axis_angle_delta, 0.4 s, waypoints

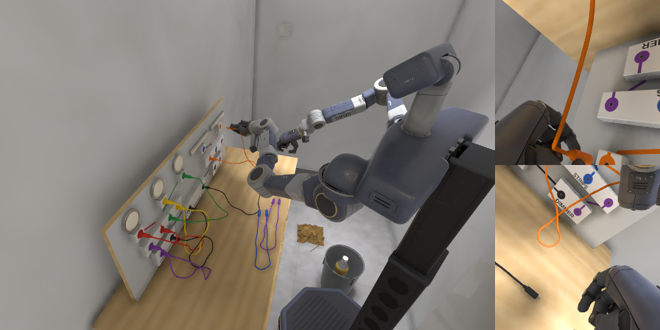R 563 -169 144, 7 -12 -99, 85 53 0, 12, tips 17 28 106, 17 66 107, 7 44 74, -10 41 66, -21 39 59. L 779 11 257, 90 43 6, -34 62 71, 1, tips 17 -35 106, 18 -57 108, 7 -45 63, -10 -43 56, -22 -41 51. Base. Camera -124 721 878, 59 -54 -59, -66 -75 2

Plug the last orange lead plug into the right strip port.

right position: 0.0 0.0 0.0; gripper: 1.1; thumb: 0.0 0.0 0.0; index: 0.0 0.0 0.0; middle: 0.0 0.0 0.0; ring: 0.0 0.0 0.0; little: 0.0 0.0 0.0
left position: 2.0 1.4 0.0; rotation: -0.86 0.19 -0.48 0.1; thumb: 0.3 -2.1 -1.3; index: 0.5 2.1 -1.4; middle: 0.0 0.0 0.0; ring: 0.0 0.0 0.0; little: 0.1 0.1 0.1
base: 0.0 0.0 0.0
